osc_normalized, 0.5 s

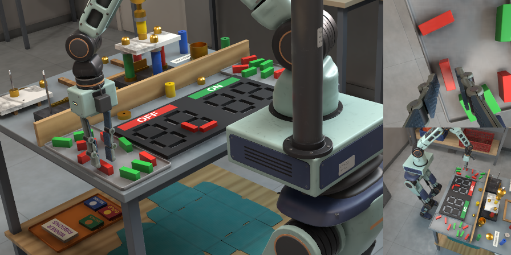R 454 235 49, -1 0 -100, -2 -100 0, 30. Base. Camera -713 952 750, 68 -59 -43, -68 -73 -8

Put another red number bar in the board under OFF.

[0.001, 0.004, -0.061, 0.000, 0.000, 0.000, 0.86, 0.000, 0.000, 0.000]
